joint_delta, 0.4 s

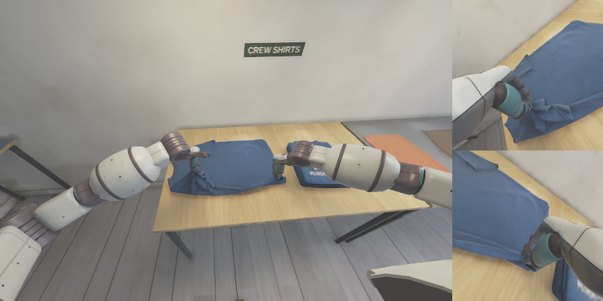R joints 59 66 -76 111 45 -58 56, 579 -325 71, -18 1 -98, 98 0 -18, 0, tips 17 48 154, 30 61 154, 5 64 155. L joints 53 42 -60 116 34 -84 56, 599 106 146, -12 1 -99, -99 10 12, 0, tips 21 -55 150, 29 -69 154, 6 -66 152. Torso joints 562. Base. Head -5 45. Camera 117 -7 745, 70 -6 -71, -9 -100 0

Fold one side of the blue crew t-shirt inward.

R518475501457552478457500t507529489i499482492m501490495 L519474495421524524463500t503485494i500514495m499503499
